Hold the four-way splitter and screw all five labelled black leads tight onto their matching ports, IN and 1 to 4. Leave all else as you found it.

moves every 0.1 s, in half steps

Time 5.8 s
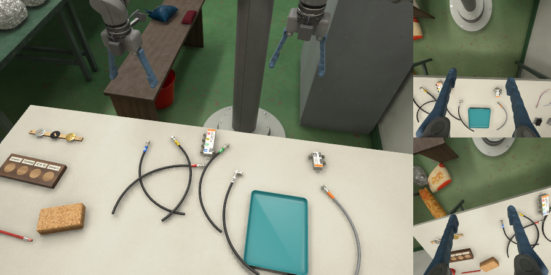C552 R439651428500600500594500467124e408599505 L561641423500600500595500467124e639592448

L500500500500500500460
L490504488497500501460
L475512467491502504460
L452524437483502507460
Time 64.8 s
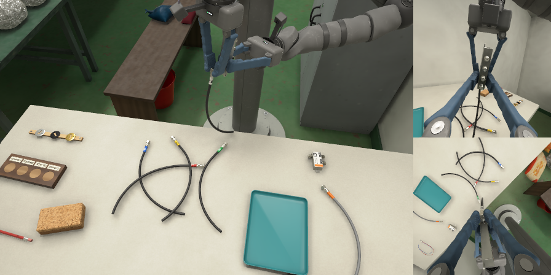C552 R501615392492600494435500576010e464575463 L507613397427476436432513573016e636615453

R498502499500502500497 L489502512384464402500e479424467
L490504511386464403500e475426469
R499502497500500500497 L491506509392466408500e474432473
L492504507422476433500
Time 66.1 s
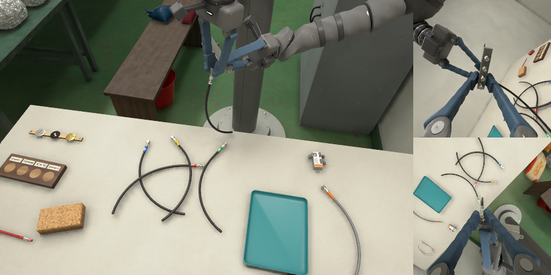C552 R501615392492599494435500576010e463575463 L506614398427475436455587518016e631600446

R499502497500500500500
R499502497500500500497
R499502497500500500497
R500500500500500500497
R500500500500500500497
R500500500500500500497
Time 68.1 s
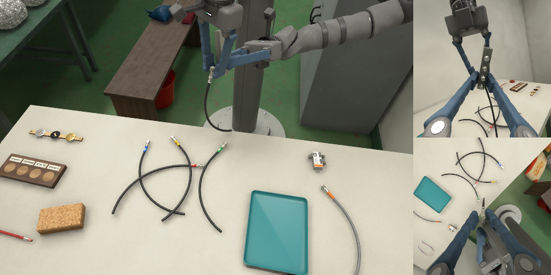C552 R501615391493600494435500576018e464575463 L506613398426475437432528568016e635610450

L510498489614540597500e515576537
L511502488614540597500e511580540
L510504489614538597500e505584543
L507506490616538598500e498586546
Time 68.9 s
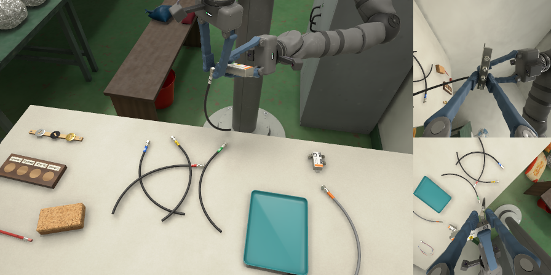C552 R501615391493600494435500576018e464575463 L508615395426475438504405532016e635635464

L499514497616540598500
L496514500614538597500
L496512503613538599500
L495510504613538599500
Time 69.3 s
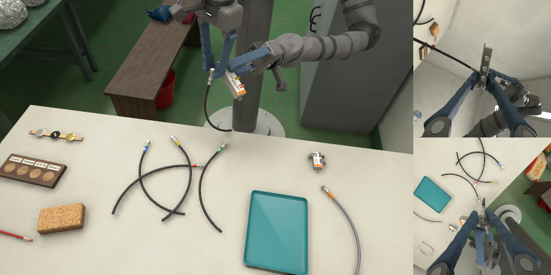C552 R501615391493600494435500576018e464575463 L507617395426475438552420470016e629648473

L495508506615538600500
L492506507616538598500
L491504509614538597500
L490500511614538597500
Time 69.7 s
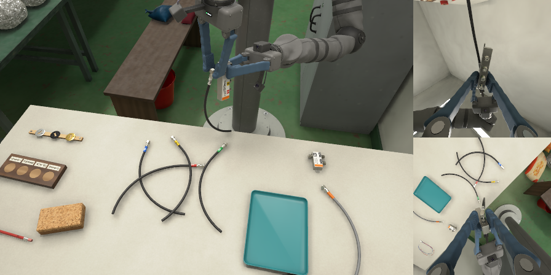C552 R501615391493600494435500576018e464575463 L506618396426475437567486427016e622657481

L492498512614538597500
L492494512609538594500
L494496508582528572500
L495496504550518544500
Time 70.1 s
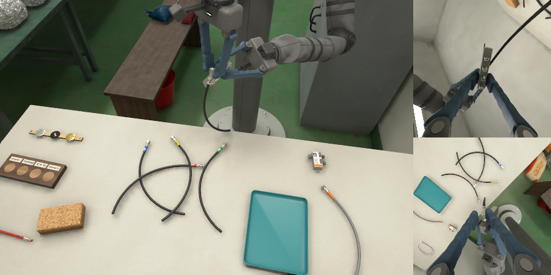C552 R501615391492600494435500576018e464575463 L505617397427475437544553428016e616661486

L498498504
L499498502
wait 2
R500502500500500500489
hold
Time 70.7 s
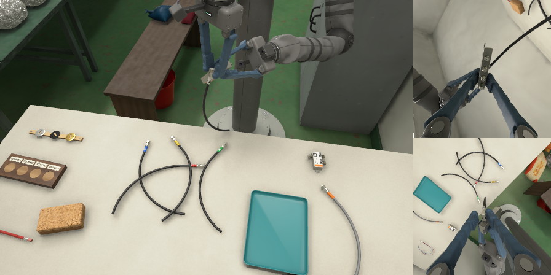C552 R501615391492600494435500576018e464575463 L505617398427475437539560430016e615661487

hold
hold
L497498505499502502500
hold
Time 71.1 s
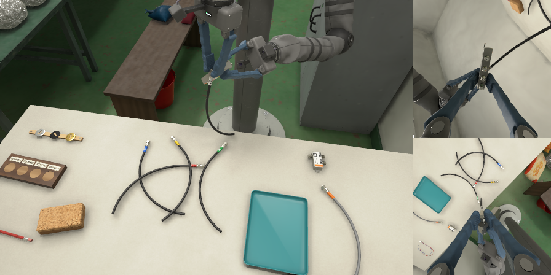C552 R501615392492600494435499576010e463575463 L505617397427475436540560430016e615662487

R503500499498502499497
R503500499498502499497
R503500499498500499497 L496498503496500498500
R503500499500500500497 L497500501470492475500
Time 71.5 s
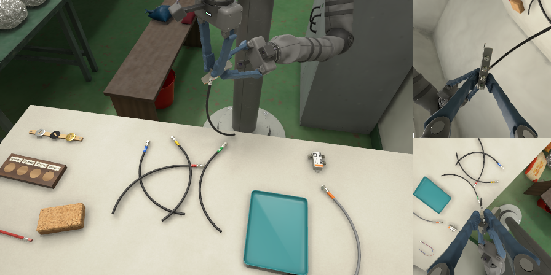C552 R501615392492599494435500576010e463575463 L506617397427474437540560430016e615662487

R503500499501500498497 L499502497437480447500
R503500499501500498497 L503502495407470423500
R504500497500500500497 L504500493392466408500e539470464
R503502499500500500497 L505500494386462403500e543466459
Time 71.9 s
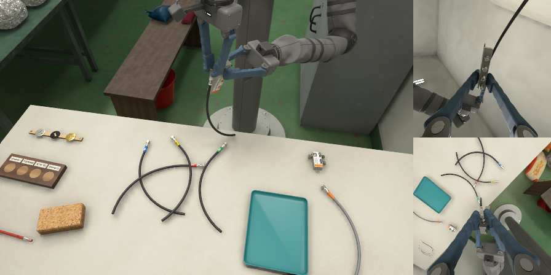C552 R501615392493600494435500576010e463575463 L506618396427474437561515423016e618660485

R503502499500500500497 L506498492384462402500e545460456
R503502499500500500497 L507494495382460401500e546456454
R503500499500500500497 L507492495382460401500e547450452
R503500499500500500497 L507490495382460401500e550442447
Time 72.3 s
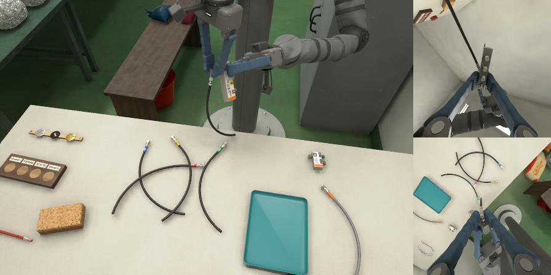C552 R501615391492600494435500576010e464575463 L507617395426474437563441450016e624654478

R503500499498500499497 L506488497382460401500e551430441
R502502501498500499497 L505486498382460401500e551420436
R502502501500500500497 L504484502382460401500
R502502501500500500497 L503484504382460401500
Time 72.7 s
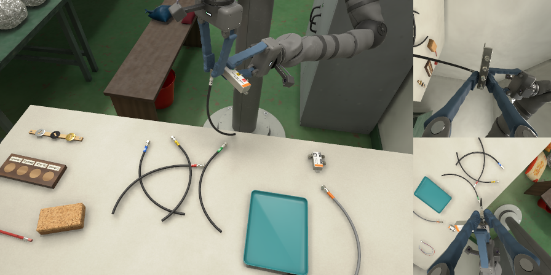C552 R501615391493600494435500576010e463575463 L508616395426474438525404510016e632643469

R503502499500500500497 L502484505384460402500
R503502499500500500497 L499484506384460402500
R500502500500500500497 L498484508383462404500
L495486509383462404500e509408448
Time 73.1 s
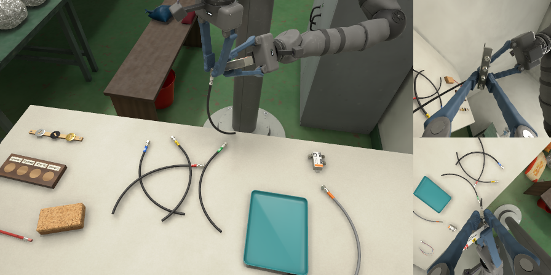C552 R501615392492600494435500576010e464575463 L508614396426475437470428563016e636629460

R500504500500500500497 L494488511383462404500
R501504498500500500497 L492490512383462404500
R501504498500500500497 L492494512382462401500
R501504498498500499497 L489496512382462401500e485420463
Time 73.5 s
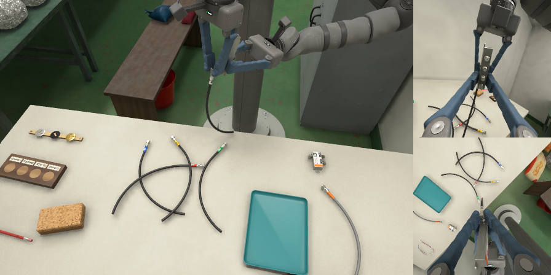C552 R501615392492600494435499576010e464575463 L507613397427475437435498576016e636616453

R499504497498502499497 L489498512382462401500e478422464
R499504497498502499497 L487502511383462404500e475424467
L488502510387464405500
L491502509413474428500
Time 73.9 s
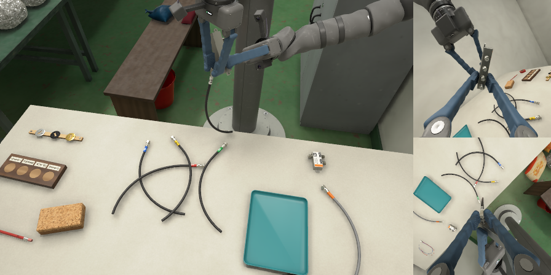C552 R501615392492600494435500576010e463575463 L506614398427475436440569541016e633605448

R501504498
hold
R501504498500500500500 L495496506490500493500
hold
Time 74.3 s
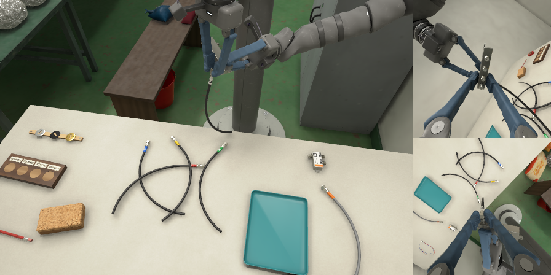C552 R501615392493600494435500576010e463575463 L506614398427475436454587519016e631601447

hold
hold
R500500500
hold
hold
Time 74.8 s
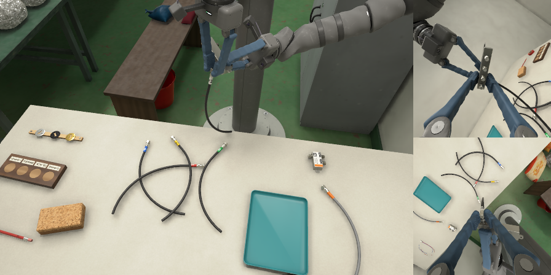C552 R501615392493600494435500576010e463575463 L506614398427475436454587518016e631600447

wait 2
R501502498500500500510
R501502498500500500508
hold
L498498504
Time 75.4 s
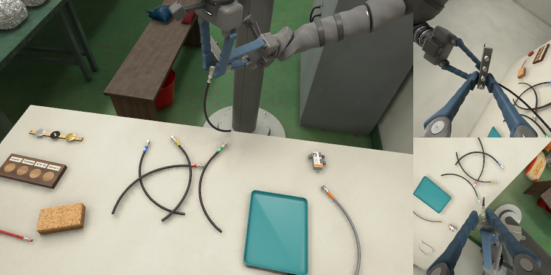C552 R501615392492600494435500576020e463575463 L505614399427475437454587518016e631600446

hold
hold
L500500500509504509500
L503496499539514534500
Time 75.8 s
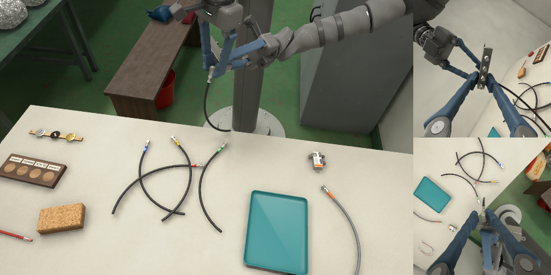C552 R501615392492600494435500576018e463575463 L505614399427475437454586519016e631601447

R501502498 L504494497572526562500
L506492497597534582500
L507492495610538593500e526566529
L511492492614540597500e522568532
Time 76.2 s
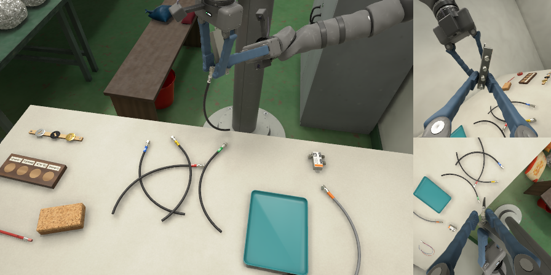C552 R501615391493600494435500576018e463575463 L506613398426475437435550557016e634608450

L509494491617542601500e518572534
L510500489617542601500e514578539
L511502488617540601500
L510506489618540599500
